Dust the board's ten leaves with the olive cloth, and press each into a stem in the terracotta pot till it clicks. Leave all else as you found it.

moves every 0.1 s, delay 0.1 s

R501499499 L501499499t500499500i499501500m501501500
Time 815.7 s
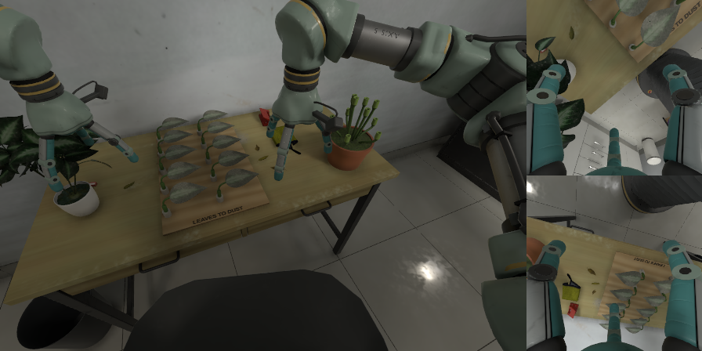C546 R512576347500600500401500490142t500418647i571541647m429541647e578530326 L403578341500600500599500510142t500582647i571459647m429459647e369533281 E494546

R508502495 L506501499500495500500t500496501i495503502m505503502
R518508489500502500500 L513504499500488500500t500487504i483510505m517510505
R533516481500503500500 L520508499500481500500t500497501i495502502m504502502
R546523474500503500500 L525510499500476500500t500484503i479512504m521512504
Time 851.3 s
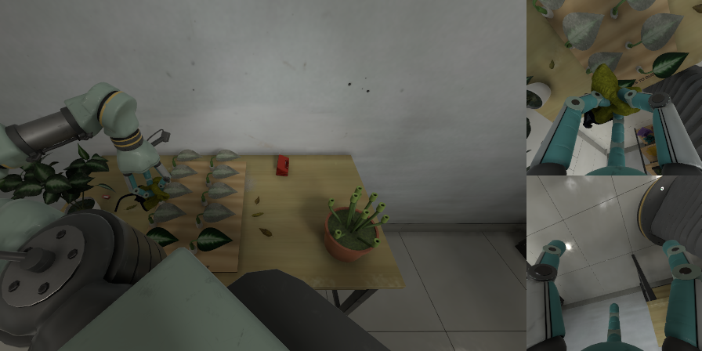C546 R616622207500600500435500576142t500418647i571541647m429541647e609549139 L418612351501600497600499500010t500515644i504492641m485500643e371556299 E540546

L461506510502500501500e496500486
L472517507
L482529504
L491536501
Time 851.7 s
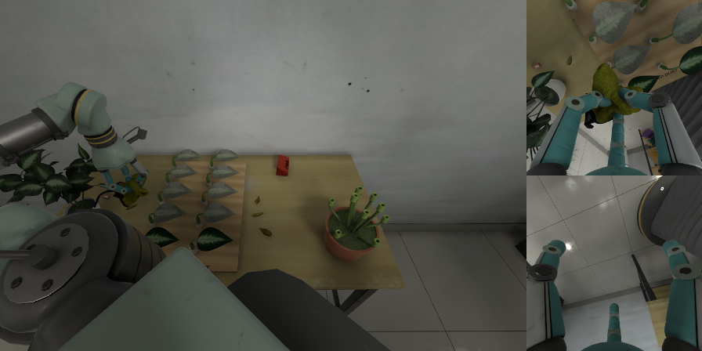C546 R616622207500600500435500576142t500418647i571541647m429541647e609549139 L402616355501600499600499500010t500515644i504492641m485500643e370557293 E540546

L496534500e501514499
L499523499
hold
hold
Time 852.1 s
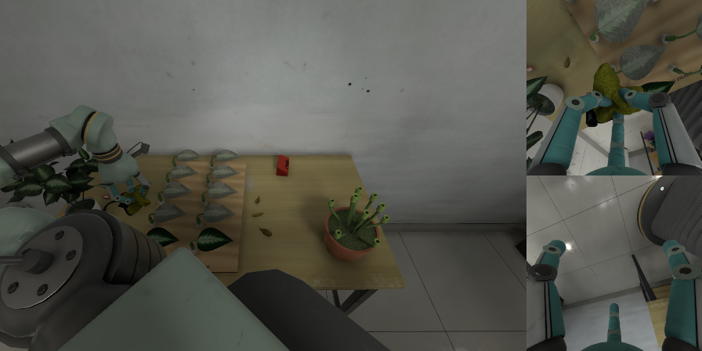C546 R616622207500600500435500576142t500418647i571541647m429541647e609549139 L400627356500600499600500500010t500515644i504492641m485500643e370560293 E540546

hold
hold
hold
hold
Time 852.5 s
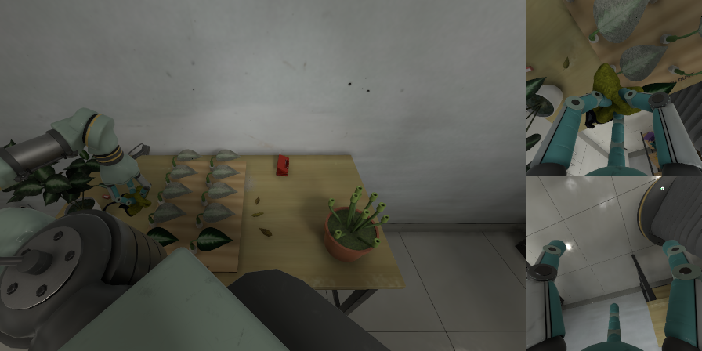C546 R616622207500600500435500576142t500418647i571541647m429541647e609549139 L400627356500600500600500500010t500515644i504492641m485500643e370560293 E540546

L500498499
hold
hold
L500499499
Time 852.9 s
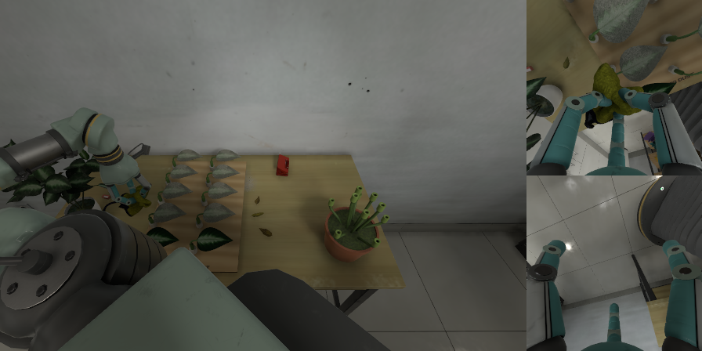C546 R616622207500600500435500576142t500418647i571541647m429541647e609549139 L400627356500600500600500500010t500515644i504492641m485500643e370560293 E540546

hold
hold
hold
hold
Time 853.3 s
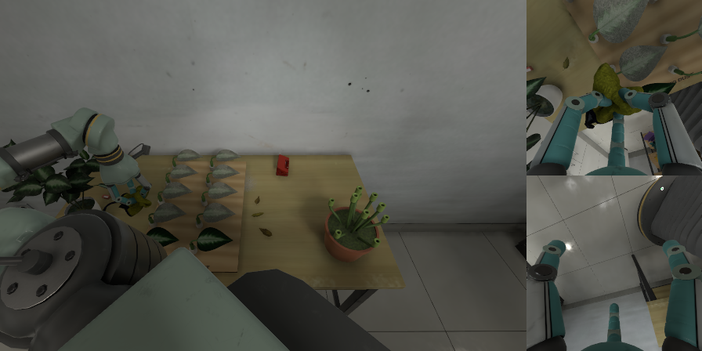C546 R616622207500600500435500576142t500418647i571541647m429541647e609549139 L400627356500600500600500500010t500515644i504492641m485500643e370560293 E540546

L500514499
L501529499
L506540499e504516505
L513539499e505517508
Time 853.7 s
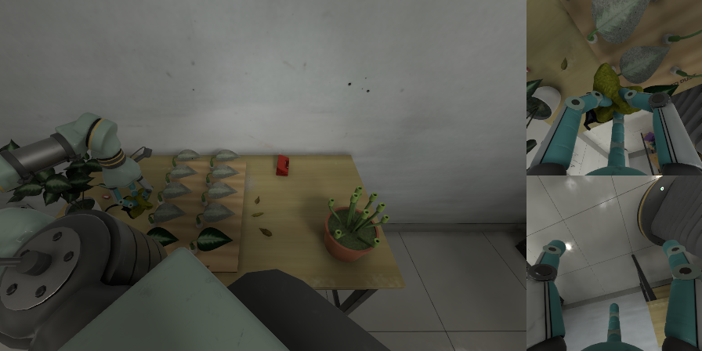C546 R616622207500600500435500576142t500418647i571541647m429541647e609549139 L401634356500600499600500500010t500515644i504492641m485500643e371563294 E540546

L525528499e507514514
L536516499e507507518
L543506499
L544503498e510492529
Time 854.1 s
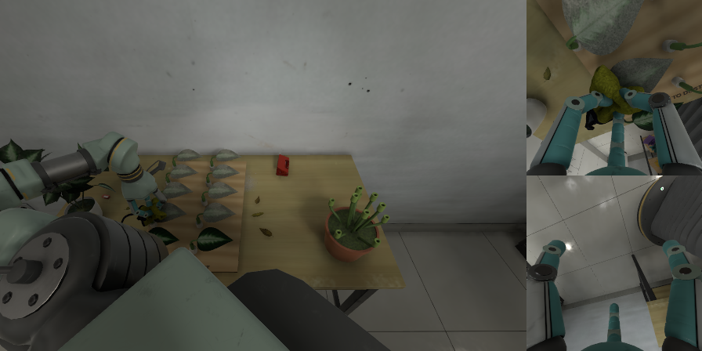C546 R616622207500600500435500576142t500418647i571541647m429541647e609549139 L410644356500600500600500500010t500515644i504492641m485500643e374566300 E540546

L544503498e512483535
L544503498e515479539
L543501498e518478540
L542497499e521481539
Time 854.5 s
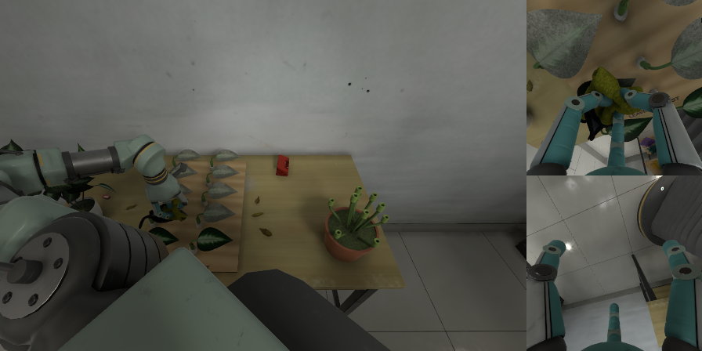C546 R616622207500600500435500576142t500418647i571541647m429541647e609549139 L425645355500600500600500500010t500515644i504492641m485500643e377562311 E540546

L541491499e522481537
L540488500e523484535
L541493499
L542501499
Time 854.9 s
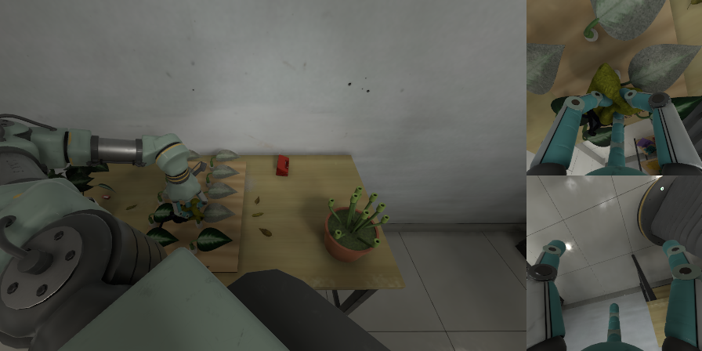C546 R616622207500600500435500576142t500418647i571541647m429541647e609549138 L442643355500600500600500501010t500515644i504492641m485500643e387554327 E540546

L543504499
L543503499e536498533
L543503499e537501531
L544504499
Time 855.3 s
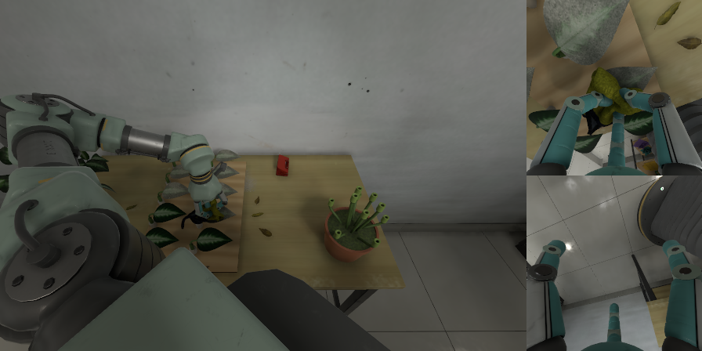C546 R616622207500600500435500576142t500418647i571541647m429541647e608549138 L455644355500600500600500501010t500515644i504492641m485500643e396552337 E540546

L544503499
L543499499
L539486499
L535472500
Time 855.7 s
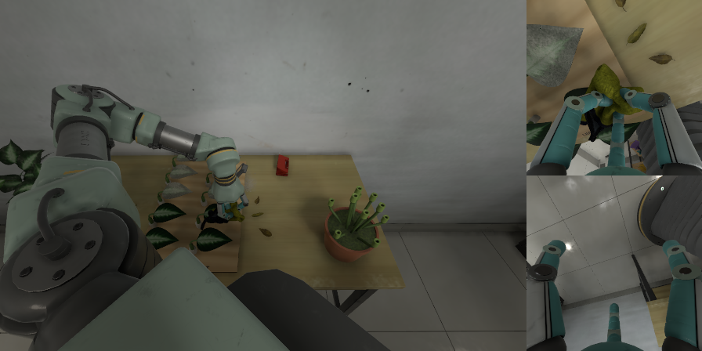C546 R616622207500600500435500576142t500418647i571541647m429541647e608549138 L472646355500600500600500500010t500515644i504492641m485500643e410553348 E540546

L531457500
L526446499
L517436499
L504432501e497472497
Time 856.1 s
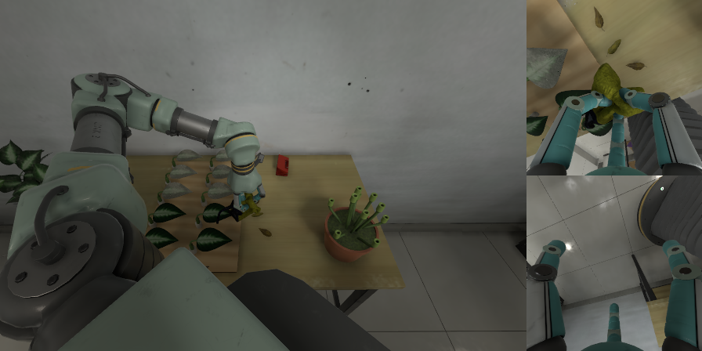C546 R616622207500600500435500576142t500418647i571541647m429541647e608549138 L485630355500600500600500500010t500515644i504492641m485500643e418547352 E540546

L477446507
L450466514
L430486518
L424495520
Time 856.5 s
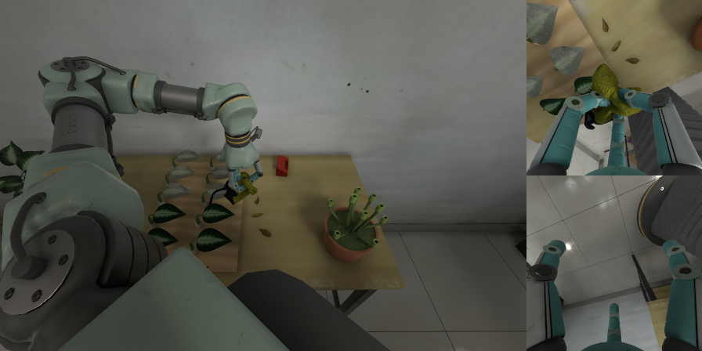C546 R615623207500600500435500576142t500418647i571541647m429541647e608549138 L475613359500600500600500500010t500515644i504492641m485500643e403545343 E540546

L423499520
L424500520e458527456
L425500520
L426500520
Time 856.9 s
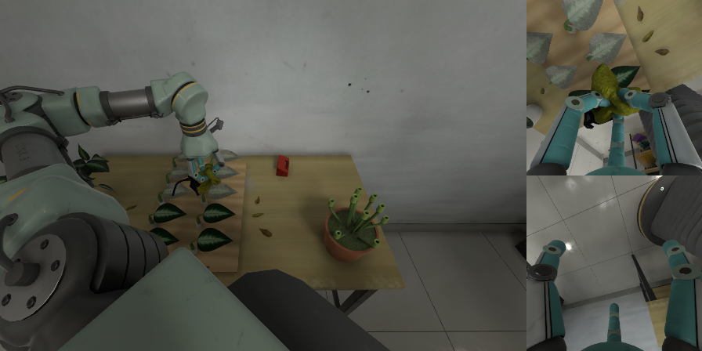C546 R616622207500600500435500576142t500418647i571541647m429541647e609549138 L451612365501600499600499501010t500515644i504492641m485500643e390551330 E540546

L426499520
L426499520e483510473
L432499518
L441499515
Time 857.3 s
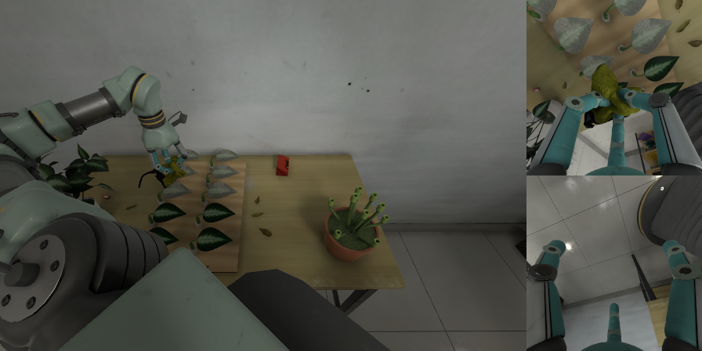C546 R616622207500600500435500576142t500418647i571541647m429541647e608549138 L424612373501600499600499501010t500515644i504492641m485500643e380557318 E540546

L452501513
L462505510
L474516507e499505497
L483528504e500509498
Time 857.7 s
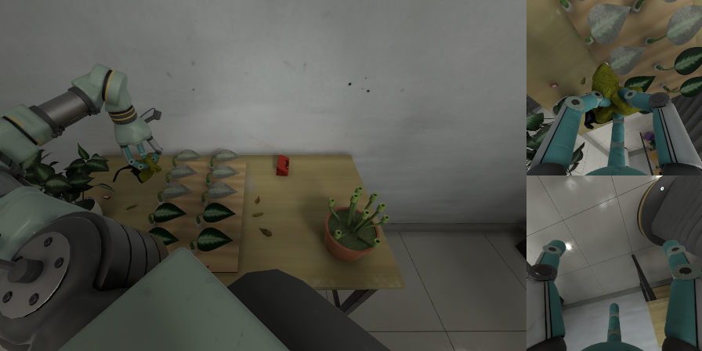C546 R616622207500600500435500576142t500418647i571541647m429541647e609549138 L405613378501600499600499501010t500515644i504492641m485500643e378557313 E540546

L491535502e501509500
L496535500e501508500
L499523499
hold
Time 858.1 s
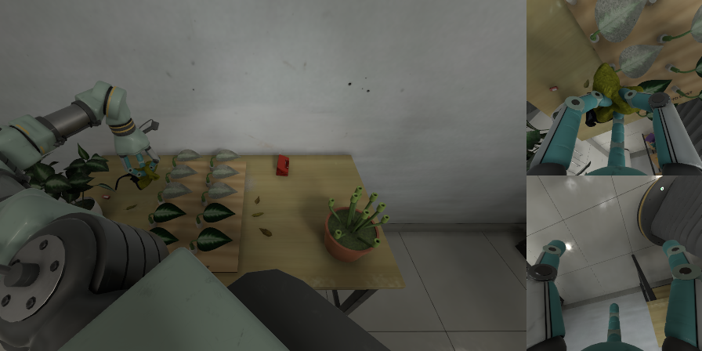C546 R616622207500600500435500576142t500418647i571541647m429541647e609549138 L400624379500600499600500500010t500515644i504492641m485500643e378560313 E540546

hold
hold
hold
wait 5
L500513499
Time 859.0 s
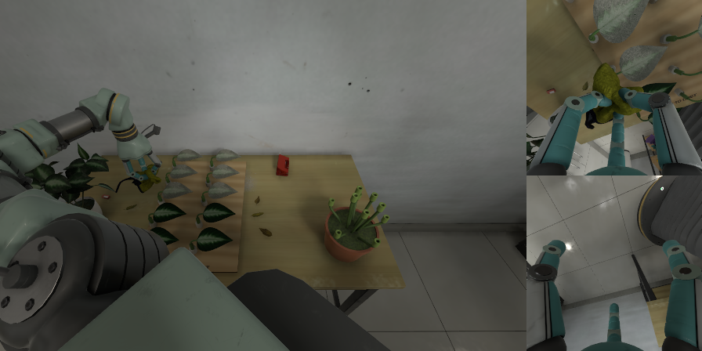C546 R616622207500600500435500576142t500418647i571541647m429541647e609549138 L400627379500600500600500500010t500515644i504492641m485500643e378561313 E540546

L501528499
L506539499
L513539499
L525529499e509493516
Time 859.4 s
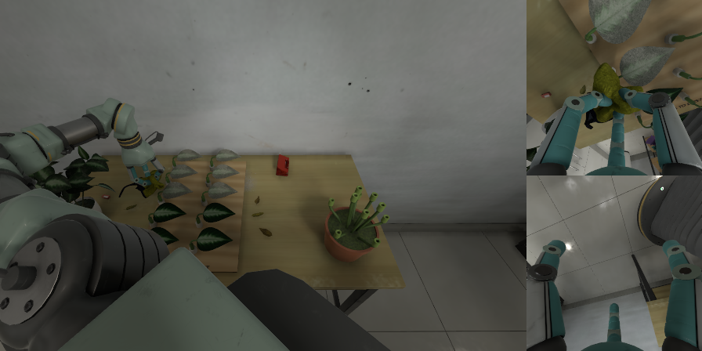C546 R616622207500600500435500576142t500418647i571541647m429541647e609549138 L401636379500600499600500501010t500515644i504492641m485500643e379562314 E540546

L535516499e511486520
L542506499e514480525
L543503498e515482524
L544503498e517485525
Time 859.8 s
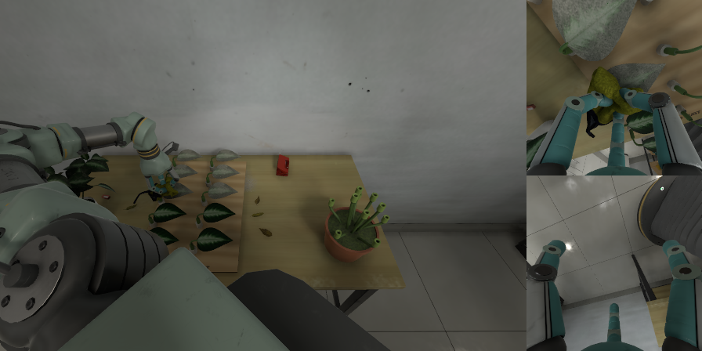C546 R616622207500600500435500576142t500418647i571541647m429541647e609549138 L414644379500600500600500500010t500515644i504492641m485500643e384556324 E540546

L543503499e519489525
L543502499
L542499499
L541492499
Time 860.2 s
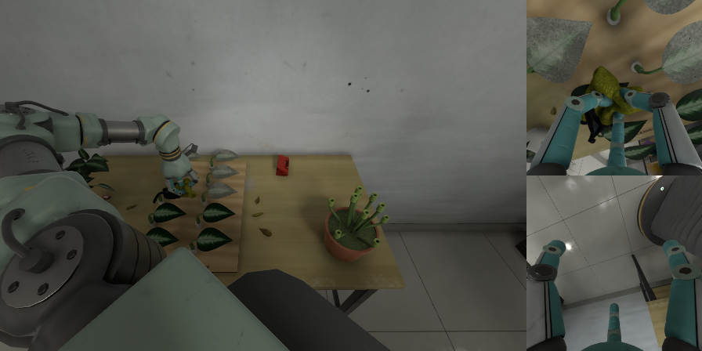C546 R616622207500600500435500576142t500418647i571541647m429541647e609549138 L428646379500600500600500501010t500515644i504492641m485500643e390553330 E540546

L540486499
L540491499e519499517
Re500503500 L541499499e524501520
L541504499
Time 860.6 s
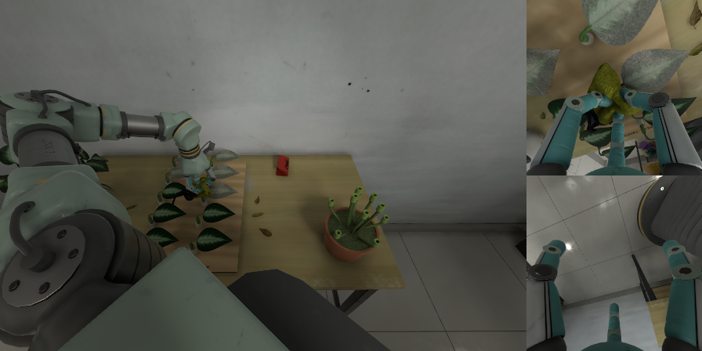C546 R616622207500600500435500576142t500418647i571541647m429541647e608549138 L445643379500600500600500500010t500515644i504492641m485500643e398551339 E540546

L543502499
L543503499
L543504499
L543504499
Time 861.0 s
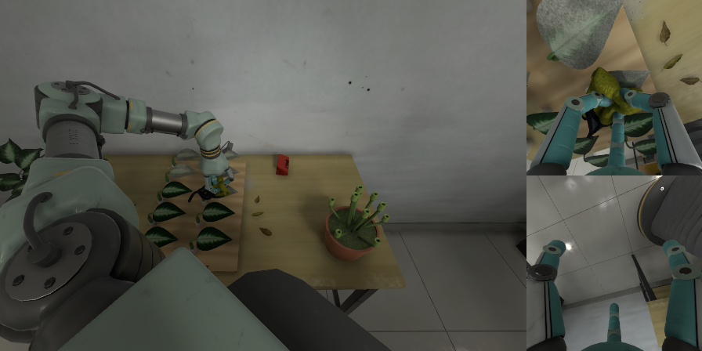C546 R616621207500600500435500576142t500418647i571541647m429541647e608548138 L460644379500600500600500500010t500515644i504492641m485500643e410551347 E540546

L543501499
L540491499
L536478499
L532462499
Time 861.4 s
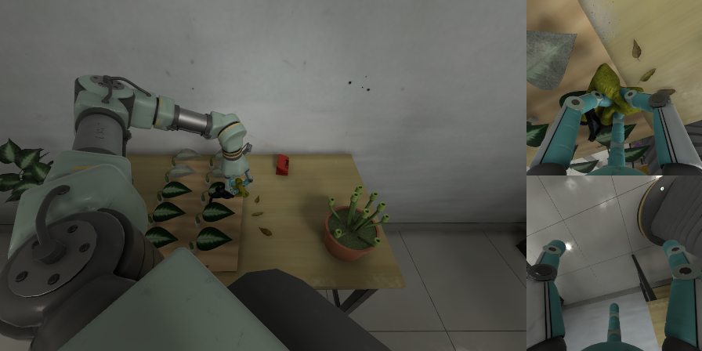C546 R616621207500600500435500576142t500418647i571541647m429541647e608548138 L474644379500600499600500500010t500515644i504492641m485500643e418551352 E540546

L528451499
L521441499
L515437499
L508443499
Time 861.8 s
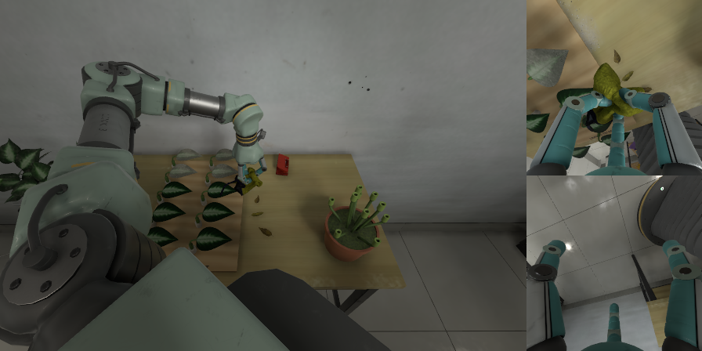C546 R616621207500600500435500576142t500418647i571541647m429541647e608548138 L485628379500600500600500500010t500515644i504492641m485500643e423545354 E540546

L502455499
L499474499
L499488500
hold
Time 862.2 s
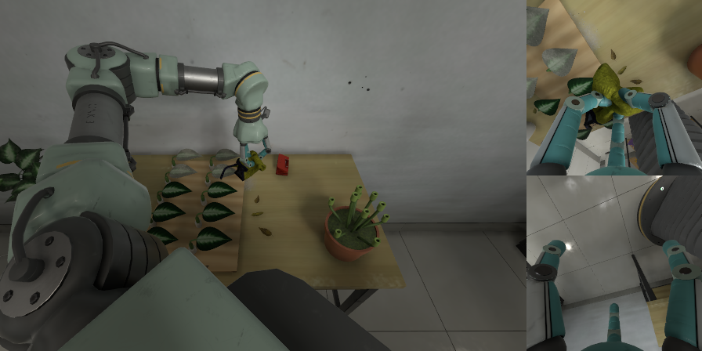C546 R616621207500600500435500576142t500418647i571541647m429541647e608548138 L487611379500600500600500500010t500515644i504492641m485500643e422538353 E540546

hold
L499499499
hold
hold
